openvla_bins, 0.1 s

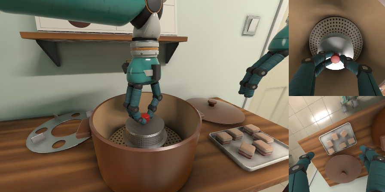R 327 -12 284, 0 93 37, -99 -4 12, 116, tips 0 -67 146, 12 66 147, -12 66 147. L 3 50 303, 2 93 36, 75 -25 61, 14, tips 0 15 146, 12 -16 146, -12 -18 147. Base. Head -14 22. Camera 275, 0 -93 -37

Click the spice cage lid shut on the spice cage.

135 138 143 127 109 120 203 128 130 127 128 124 127 128 124 127 126 121 124 128 128 128 36 128 129 128 128 126 128 128 127 128 128 128 128 128 128
